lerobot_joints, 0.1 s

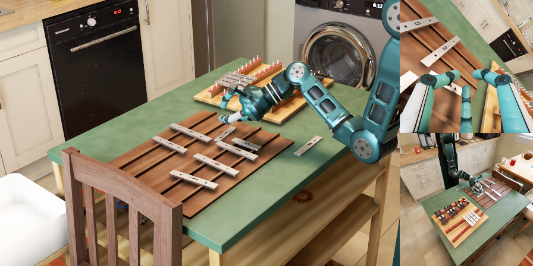R joints -14 4 116 47 -84 55, 512 220 71, 77 37 -52, 53 -83 19, 30, tips 0 -23 153, 21 12 153, -20 12 152. Torso joints 646. Base. Camera -758 879 802, 80 -36 -48, -43 -90 -5
{"j1.pos": -14.3, "j2.pos": 4.1, "j3.pos": 116.5, "j4.pos": 47.5, "j5.pos": -83.5, "j6.pos": 55.2, "grip.pos": 20, "thumb_x.pos": 0.0, "thumb_y.pos": -23.2, "thumb_z.pos": 152.5, "index_x.pos": 20.5, "index_y.pos": 11.8, "index_z.pos": 152.8, "middle_x.pos": -20.3, "middle_y.pos": 11.7, "middle_z.pos": 152.3, "t1.pos": 645.7, "forward.pos": 0.0, "left.pos": 0.0, "turn_left.pos": 0.0}

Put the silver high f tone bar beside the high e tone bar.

{"j1.pos": -12.2, "j2.pos": 7.5, "j3.pos": 113.9, "j4.pos": 56.3, "j5.pos": -83.3, "j6.pos": 76.4, "grip.pos": 20, "thumb_x.pos": 0.0, "thumb_y.pos": -23.0, "thumb_z.pos": 152.5, "index_x.pos": 20.5, "index_y.pos": 12.1, "index_z.pos": 152.8, "middle_x.pos": -20.4, "middle_y.pos": 12.2, "middle_z.pos": 152.4, "t1.pos": 645.7, "forward.pos": 0.1, "left.pos": 0.0, "turn_left.pos": 0.0}
